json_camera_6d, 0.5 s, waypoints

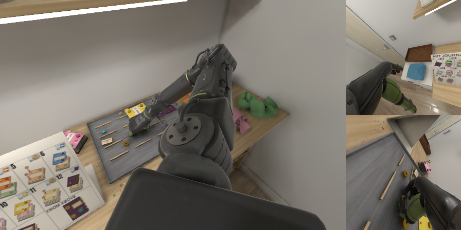R -173 96 778, -16 49 86, -86 36 -36, 5, tips 18 32 106, 18 61 108, 7 43 70, -10 40 62, -21 39 56. L -517 189 -56, 0 71 70, 97 18 -18, 96, tips 15 12 123, 21 -106 124, 4 -106 125, -13 -107 122, -28 -104 102. Base. Head -75 45. Camera 620, 0 -71 -70
{"right": {"position": [-0.173, 0.096, 0.778], "rotation": [0.482, 0.796, -0.365, -0.862, 0.356, -0.362], "gripper": 0.005, "thumb": [0.018, 0.032, 0.106], "index": [0.018, 0.061, 0.108], "middle": [0.007, 0.043, 0.070], "ring": [-0.010, 0.040, 0.062], "little": [-0.021, 0.039, 0.056]}, "left": {"position": [-0.517, 0.189, -0.056], "rotation": [0.258, -0.679, 0.687, 0.966, 0.180, -0.185], "gripper": 0.096, "thumb": [0.015, 0.012, 0.123], "index": [0.021, -0.106, 0.124], "middle": [0.004, -0.106, 0.125], "ring": [-0.013, -0.107, 0.122], "little": [-0.028, -0.104, 0.102]}, "base": [0.000, 0.000, 0.000], "head": [-1.309, 0.779]}

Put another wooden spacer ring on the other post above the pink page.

{"right": {"position": [-0.188, 0.067, 0.744], "rotation": [0.482, 0.797, -0.365, -0.862, 0.356, -0.362], "gripper": 0.002, "thumb": [0.018, 0.034, 0.105], "index": [0.018, 0.057, 0.107], "middle": [0.007, 0.044, 0.068], "ring": [-0.010, 0.042, 0.060], "little": [-0.021, 0.040, 0.054]}, "left": {"position": [-0.517, 0.190, -0.057], "rotation": [0.258, -0.680, 0.687, 0.966, 0.181, -0.183], "gripper": 0.096, "thumb": [0.015, 0.012, 0.123], "index": [0.021, -0.106, 0.124], "middle": [0.004, -0.106, 0.125], "ring": [-0.013, -0.107, 0.122], "little": [-0.028, -0.104, 0.102]}, "base": [0.000, 0.000, 0.000], "head": [-1.309, 0.779]}
